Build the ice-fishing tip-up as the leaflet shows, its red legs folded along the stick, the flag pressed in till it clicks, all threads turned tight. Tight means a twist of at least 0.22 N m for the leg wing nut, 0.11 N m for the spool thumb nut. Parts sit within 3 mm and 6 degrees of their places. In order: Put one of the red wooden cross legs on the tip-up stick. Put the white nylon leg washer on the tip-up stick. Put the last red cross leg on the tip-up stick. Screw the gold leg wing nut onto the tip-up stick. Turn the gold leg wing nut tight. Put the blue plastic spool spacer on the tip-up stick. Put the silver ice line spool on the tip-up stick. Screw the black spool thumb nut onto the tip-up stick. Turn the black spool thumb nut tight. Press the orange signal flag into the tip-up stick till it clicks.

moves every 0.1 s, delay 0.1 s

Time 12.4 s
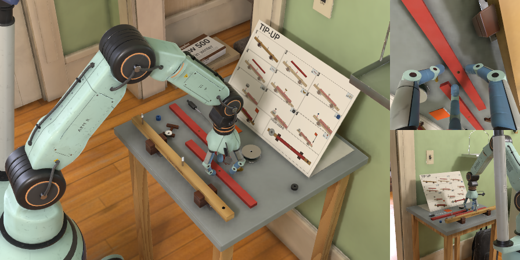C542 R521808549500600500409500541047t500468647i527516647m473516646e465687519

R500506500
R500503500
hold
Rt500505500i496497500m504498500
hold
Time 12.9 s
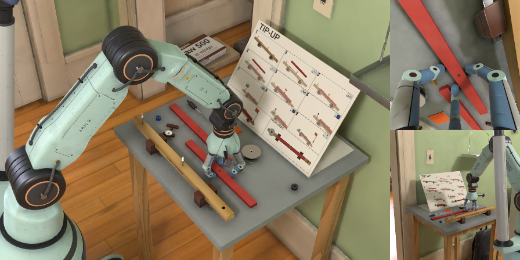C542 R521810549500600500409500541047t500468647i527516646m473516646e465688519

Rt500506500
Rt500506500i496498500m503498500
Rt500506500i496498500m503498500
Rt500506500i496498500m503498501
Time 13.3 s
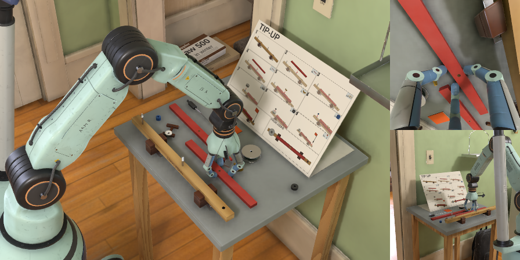C542 R521810549500600500409500541038t500474647i524514647m477514646e465688519

Rt500503500i499500500m504498501
Rt500500499m504498500
Ri500500499m505497499
Rm506497499
hold
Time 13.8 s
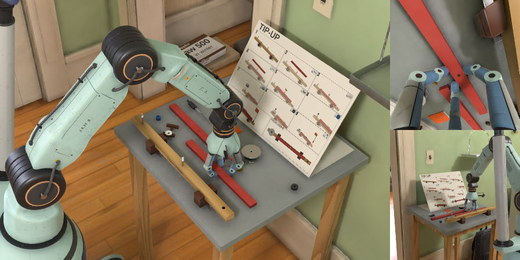C542 R521810549500600500409500541032t500477646i523513647m481511647e465688519

Rm505498500
Ri500501500m505498500
Ri499500500m502500499
Rt500503499i495498498m504498497
hold
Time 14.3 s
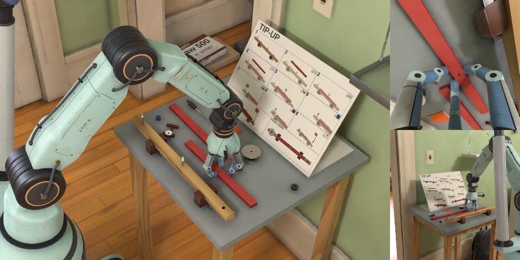C542 R521810549500600500409500541031t500477646i524514647m484509647e465688519

Rm504498498
hold
R500499500
R500496500
R500489500
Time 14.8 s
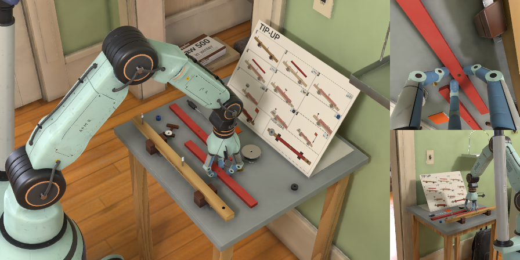C542 R521810549500600500409500541027t500479646i523514646m485507645e465688519

R500482500
R500472500
R500459500
R496451500
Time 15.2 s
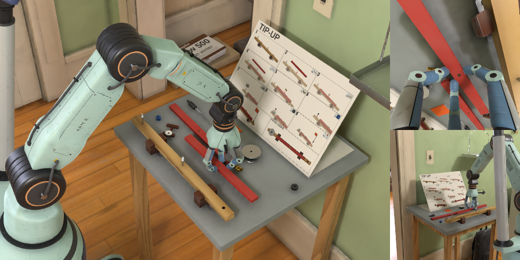C542 R521802549500600500409500541027t500479646i523514646m485507645e462684517

R490449500
R480457500
R465471500
R457487500500501501500
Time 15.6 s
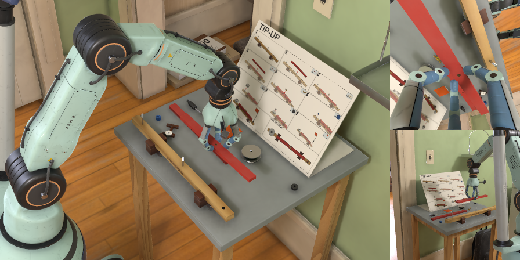C542 R516781549501600500409501541027t500479646i523514646m485507645e450675512

R459501500
R470510500
R486513500
R496511500
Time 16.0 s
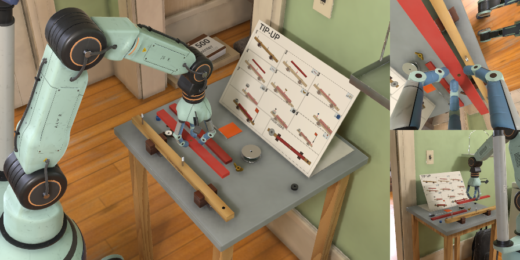C542 R500780549501600500409501541027t500479646i523514646m485507645e440669508

hold
hold
hold
hold
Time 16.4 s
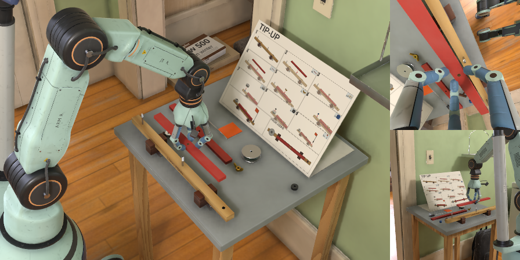C542 R499783549500600500409500541027t500479646i523514646m485507645e440670508

hold
R494507495
R489514490500501500500
R491513491
R495510495500501500500
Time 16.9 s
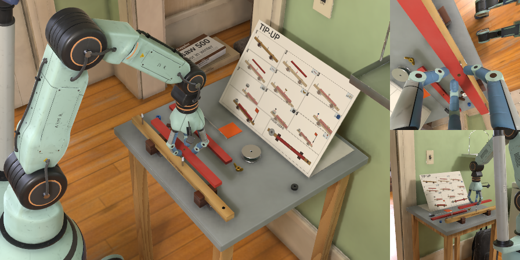C542 R496787546500600500409500542027t500479646i523514646m485507645e440670508

R498507498
R499505500
R500503501
R500503501
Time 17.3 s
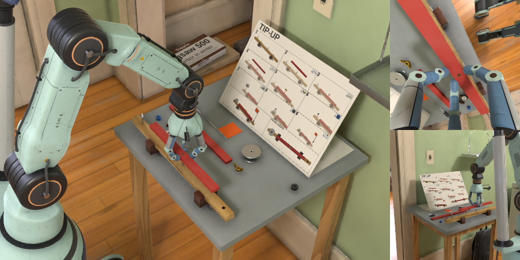C542 R495790545500600500410500543027t500479646i523514646m485507645e441670508

R500503501
R500503500
hold
hold
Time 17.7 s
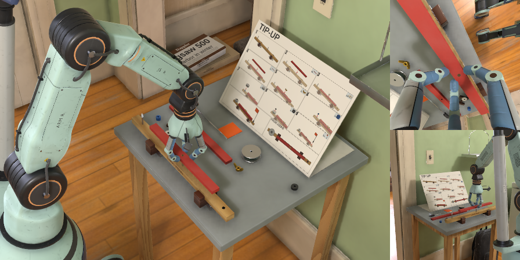C542 R495791545500600500410500543027t500479646i523514646m485507645e442670509

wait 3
R500506500
R500512500
R500514500
R500513500
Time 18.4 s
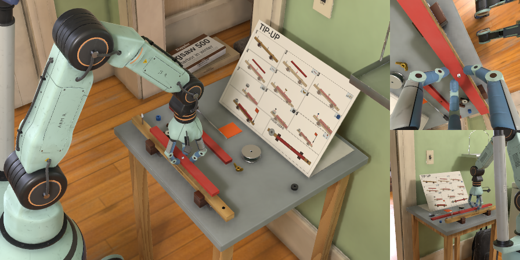C542 R495794546500600500410500543027t500479646i523514646m485507645e443671510

R500510500
R500507500
R500504500t500498500i498499500m499502500
Rt500493501i502501500m493506501
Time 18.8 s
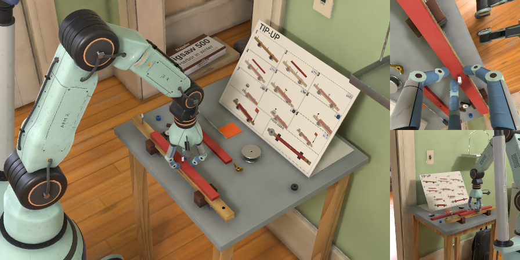C542 R495798546500600500410500543028t500479646i524514646m485507645e446673512

Rt500490501i504502501m488509501
Rt500491501m488508501
Rm492505500
Rm497502500
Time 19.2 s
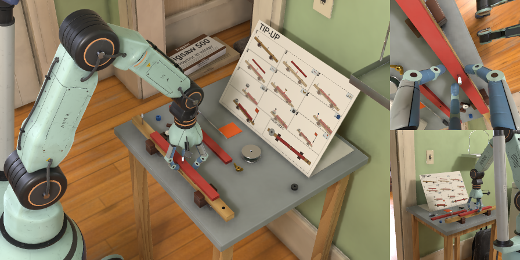C542 R495798546500600500410500543045t500469647i527515647m474515646e446673512

hold
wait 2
R500488500
R499475501500501500500
R497468506500505500500
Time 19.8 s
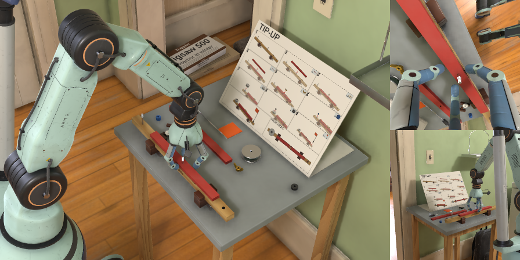C542 R495795546500600500410500543048t500468647i527516647m472516646e443671510

R496467514500509500500t500506500i495497500m504497501
R492478526500513500500m509495501
R489492535500516500500m508495500
R488499540500517500500t500506500i495497500
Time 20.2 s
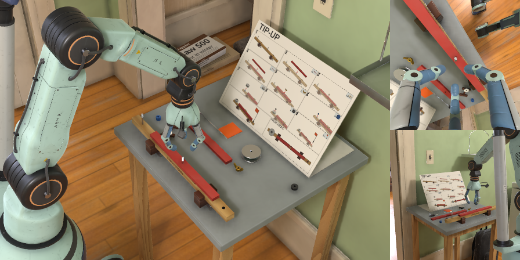C542 R493784552500600500416500554040t500472647i524514647m475514647e438669508

R487500541500517500500t500504499i495497498m504498498
R487500540500517501500t500512496i486492494m513493494
R487501540501517501500t500504498i495497498m505497498
R488505540501517500500t500508497i490495496m510494496
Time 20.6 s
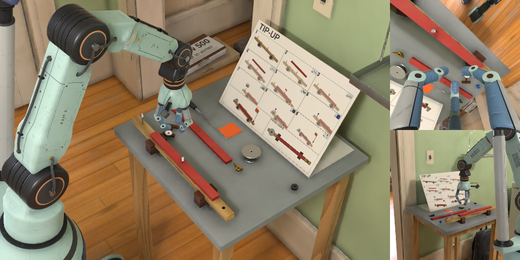C542 R487783570500600499433501574025t500479646i517510645m483510645e440672516

R488511537501517500500t500495502i506504503m493504503
R491522528501517500500m493504503
R494532518501516500500
R497535510501512500500t500498501
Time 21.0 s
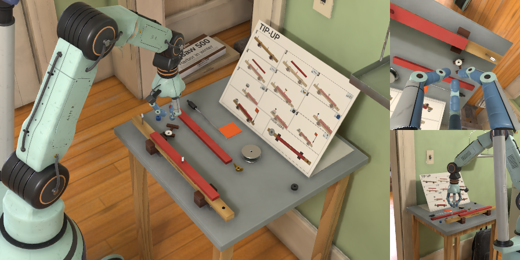C542 R482789585500600499455501589021t500480645i516509645m485509645e444676526

R499534503500507500500
R500525500500503500500
R500516500501501500500
R500508499
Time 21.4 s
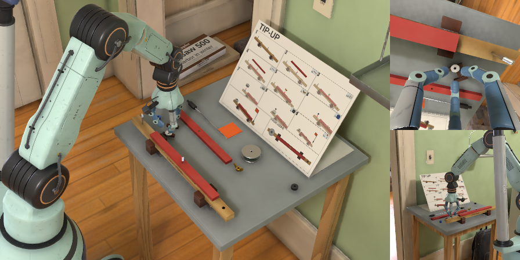C542 R481803588500600499466501594028t500478646i519511646m481511646e448682533

hold
hold
hold
hold
R500504500
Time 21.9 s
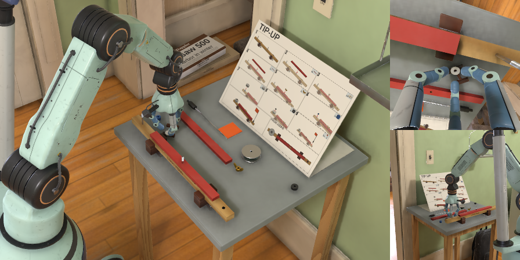C542 R481805588500600500466500594028t500478646i519511646m481511646e448683533

R500508500
R500507500
R500504500
hold
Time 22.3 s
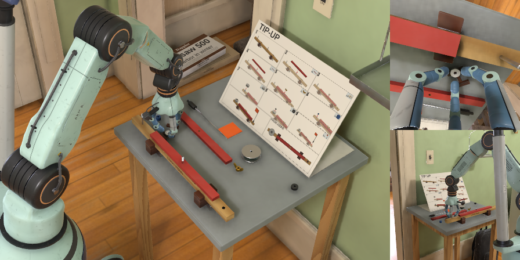C542 R481807588500600500466500594028t500478646i519511646m481511646e449684534

R500501500
Rt500504500i497498500m504498500
hold
Rt500504500i497498500
Rt500504500i496498500m504498500
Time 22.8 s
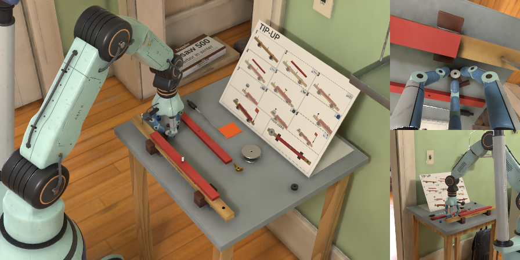C542 R481807588500600500466500594022t500481646i517510646m484509646e449684535

Rt500504500i497498500m504498500
Rt500504500i496498500m504498500
Rt500504500i496498500m504498500
Rt500504500i496498500m504498500
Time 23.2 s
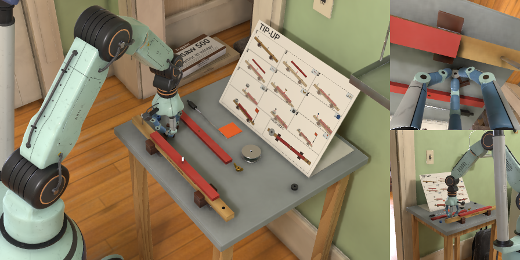C542 R481807588500600500466500594014t500485646i514508646m487508646e449684535

Rt500504500i496497500m504497500
Rt500504500i496497500m504497500
Rt500504500i496497500m504497500
Rt500501500i498499499m502499499
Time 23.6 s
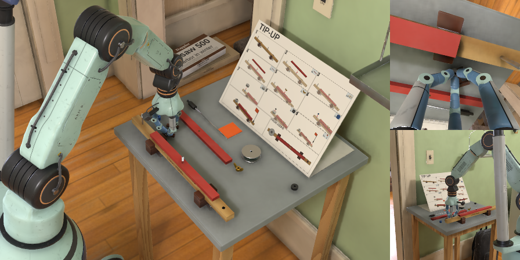C542 R481807588500600500466500594007t500490647i511506647m490505647e449684534

Rt500503498i495497497m505498497
R500499499
R500494499
R500487500
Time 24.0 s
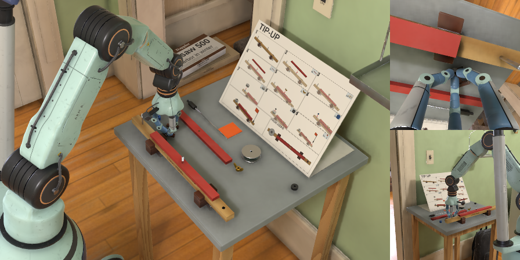C542 R481806587500600500466500594006t500489647i511506647m490505647e449683534

R500481501
R500469500
R501458497
R503455490
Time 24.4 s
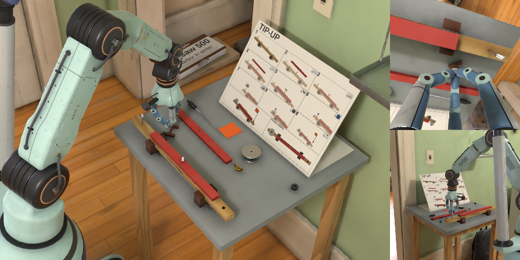C542 R481795588500600500466500594006t500489647i511506647m490505647e446680530

R506458482
R510469471
R513480461
R514491456
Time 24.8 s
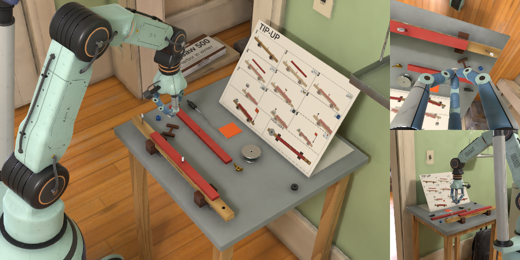C542 R485779575500600501466499594006t500489647i511506647m490505647e439671516

R515497455
R516500455
R515501455
R513505460
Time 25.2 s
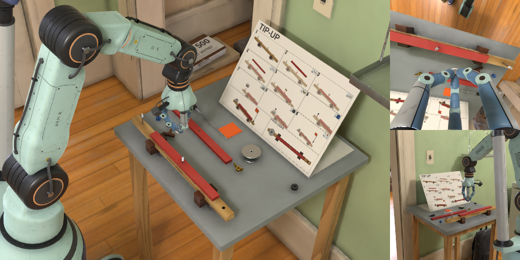C542 R491778557500600501466499594006t500489647i511506647m490505647e437669509

R510510469
R506512483
R503511494
R500507499
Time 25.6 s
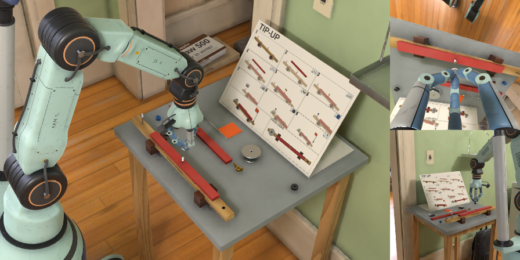C542 R495783546500600500466500594006t500489647i511506647m490505647e437668506

hold
hold
hold
hold
R497506498
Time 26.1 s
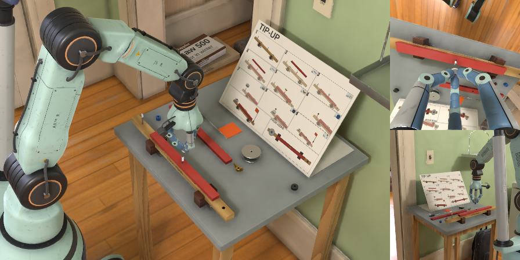C542 R495783546500600500466500594006t500489647i511506647m490505647e438668506

R494512496
R495512496
R497508497
R499506499
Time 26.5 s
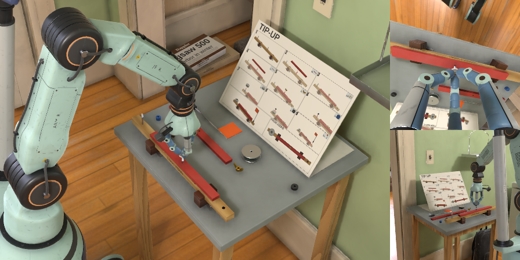C542 R493787545500600500466500594006t500489647i511506647m490505647e438669507

R500505501
R501503501
R501503501
R500503500
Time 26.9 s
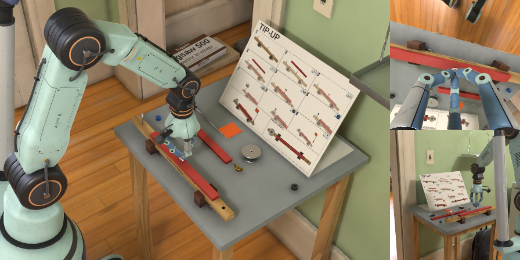C542 R493789545500600500466500594006t500489647i511506647m491505647e439669508

R499503500
hold
hold
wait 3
R500506500
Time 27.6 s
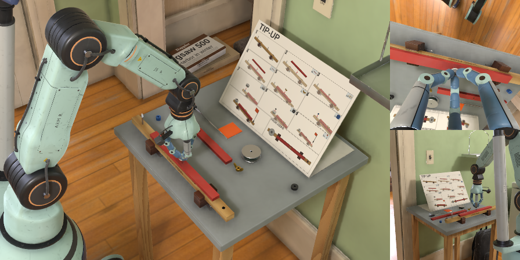C542 R493790545500600500466500594006t500489647i511506647m491505647e440670508

R500512500
R500512500
R501508500i495498497
Rt500500499i498499498m502499498
